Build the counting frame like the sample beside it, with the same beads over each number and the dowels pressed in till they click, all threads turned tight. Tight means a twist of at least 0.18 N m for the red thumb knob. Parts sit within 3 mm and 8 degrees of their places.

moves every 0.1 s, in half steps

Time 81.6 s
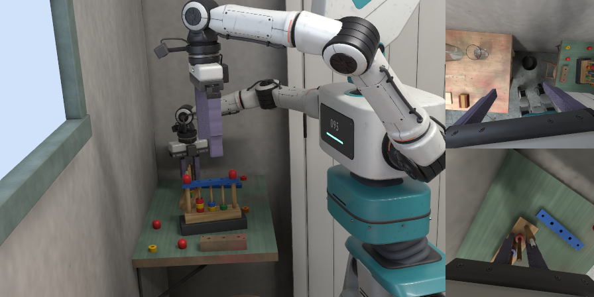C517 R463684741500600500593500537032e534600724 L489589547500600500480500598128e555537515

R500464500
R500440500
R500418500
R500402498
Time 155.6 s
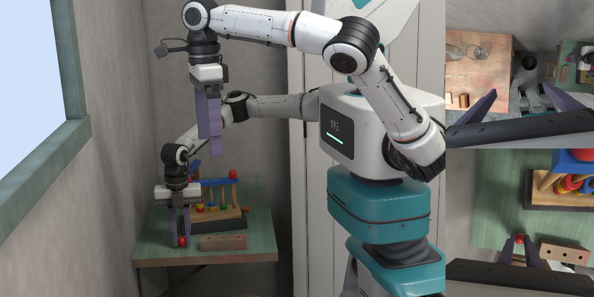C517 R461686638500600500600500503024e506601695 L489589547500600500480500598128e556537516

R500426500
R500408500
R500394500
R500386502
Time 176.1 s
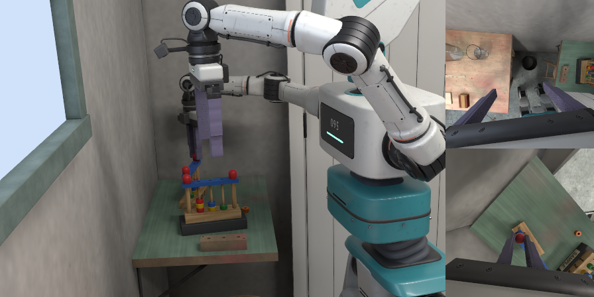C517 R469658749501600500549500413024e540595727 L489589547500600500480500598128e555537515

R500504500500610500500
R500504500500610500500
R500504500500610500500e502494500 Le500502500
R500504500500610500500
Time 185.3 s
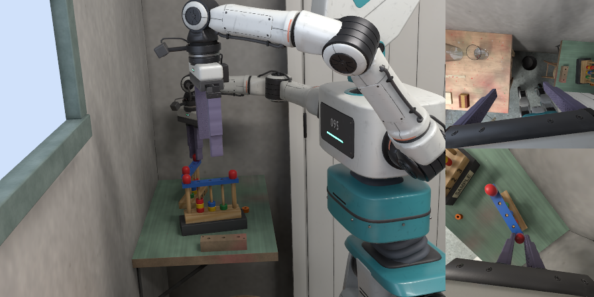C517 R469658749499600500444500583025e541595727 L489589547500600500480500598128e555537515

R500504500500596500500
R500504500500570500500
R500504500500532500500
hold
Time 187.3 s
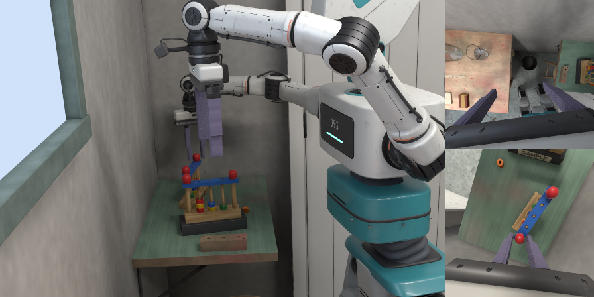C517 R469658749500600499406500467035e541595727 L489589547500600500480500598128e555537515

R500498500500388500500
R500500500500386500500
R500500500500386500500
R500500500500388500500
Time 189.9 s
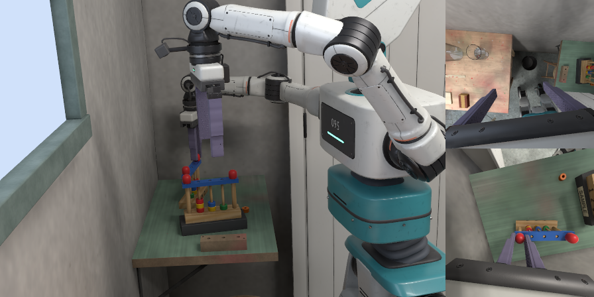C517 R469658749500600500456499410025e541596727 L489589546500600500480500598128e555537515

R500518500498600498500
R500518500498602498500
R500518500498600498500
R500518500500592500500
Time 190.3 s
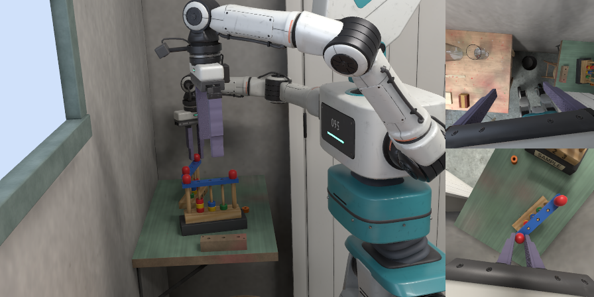C517 R469659749499600500406499465025e541596727 L489589546500600500480500598128e555537515

R500518500500582500500
R500518500498572498500
R500518500498562498500
R500518500498552500500
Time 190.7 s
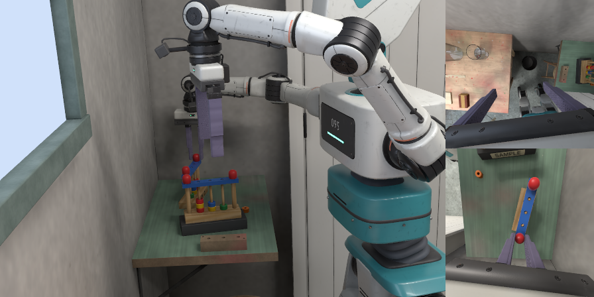C517 R469659749499600500401499516025e541597727 L489589546500600500480500598128e555537515

R500518500498544500500e502496500 Le500500500
R500518500498538498500
R500518502500532498500
R500516502500526498500
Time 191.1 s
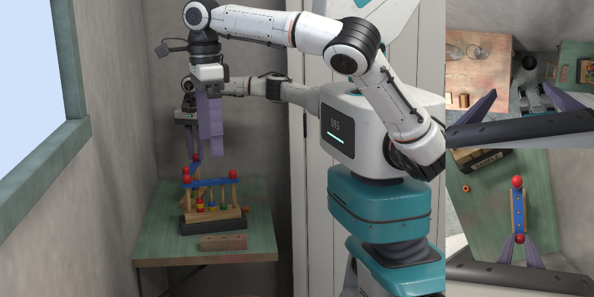C517 R469659748499600500409499541025e541596727 L489589546500600500480500598128e555537515

R500516502500518500500
hold
hold
R500514502498512498500
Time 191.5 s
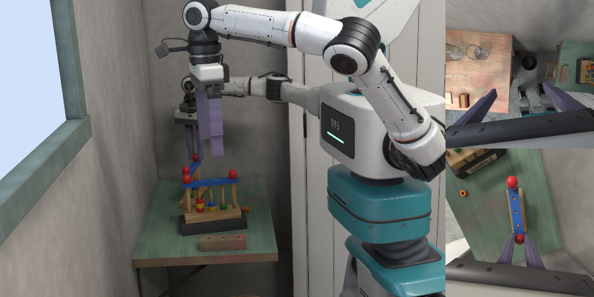C517 R469659748499600500412499547024e541596727 L489589546500600500480500598128e555537515

R500514502500520498500
R500514502500520500500
R500514502500518500500
hold
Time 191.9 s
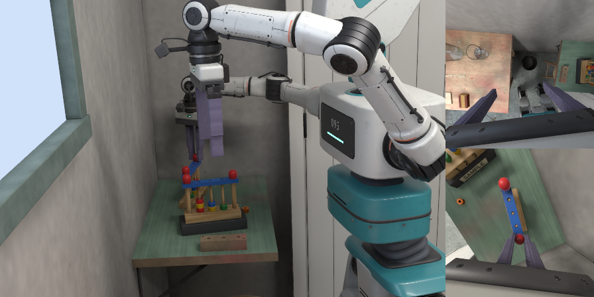C517 R469659748499600500418499558024e541596727 L489589546500600500480500598128e555537515

hold
R500508502
R500502502500500500500
hold
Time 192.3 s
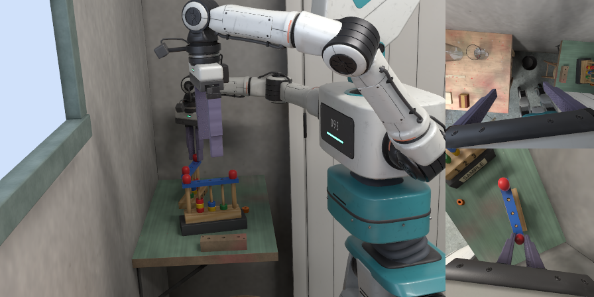C517 R469659748499600500419499558024e541596727 L489589547500600500479500598128e555537515

R502502502500498500500
hold
hold
R500502502500500500520
hold
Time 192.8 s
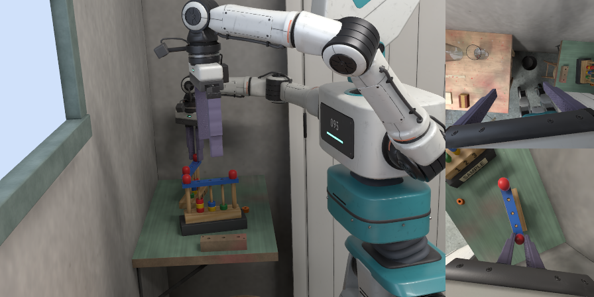C517 R469659749499600500419499558024e542596727 L489589547500600500480500598128e555537515

hold
hold
R500496498
R500478498
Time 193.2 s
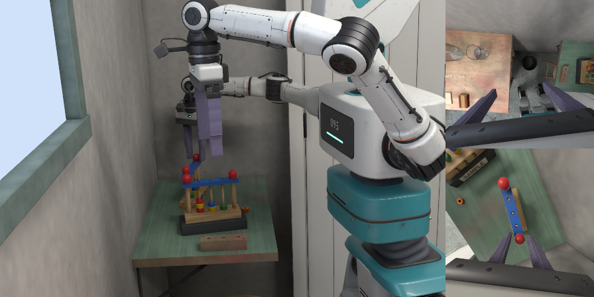C517 R469659749499600500418499558044e542596727 L489589547500600500480500598128e555537515

R502458496
R515446488
R531440475
R549448457
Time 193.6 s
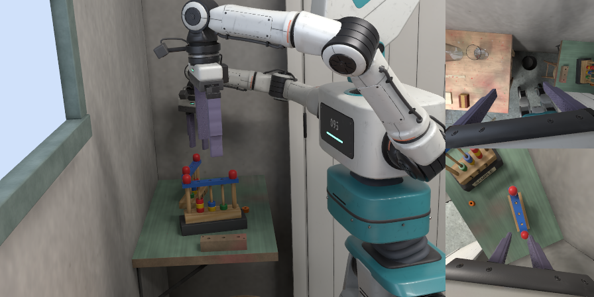C517 R474646744498600500418498558044e545595729 L489589547500600500480500598128e555537515

R562462446
R564478446498500498500
R557488452
R544496460
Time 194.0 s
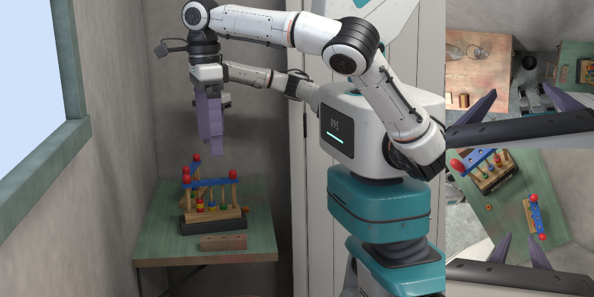C517 R487642733499600501419498558044e558596733 L489589547500600500480500598128e555537515

R531498471
R516500486
hold
R500502500
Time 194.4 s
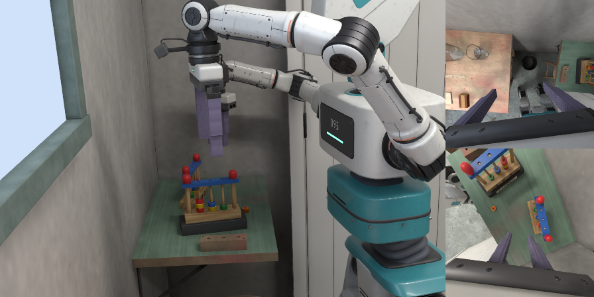C517 R489641731499600500419499558044e562597734 L489589547500600500480500598128e555537515

hold
hold
hold
hold
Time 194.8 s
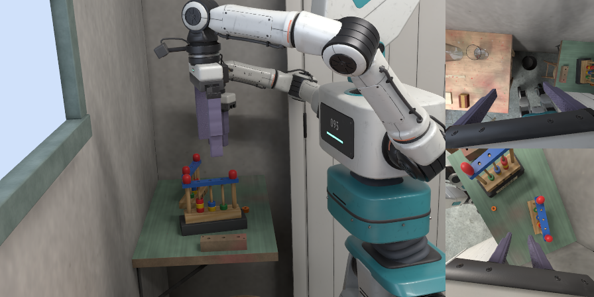C517 R490642731499600500418500558044e562597734 L489589547500600500480500598128e555537515

hold
hold
hold
hold
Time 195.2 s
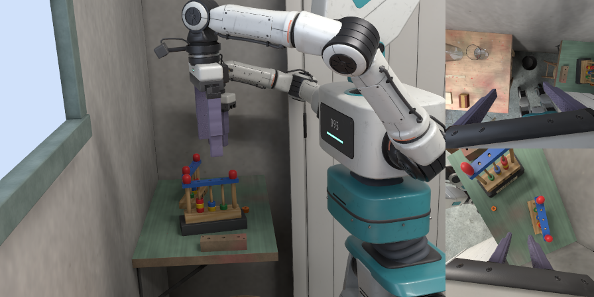C517 R490642731499600500418500558044e562597734 L489589547500600500480500598128e555537515

done
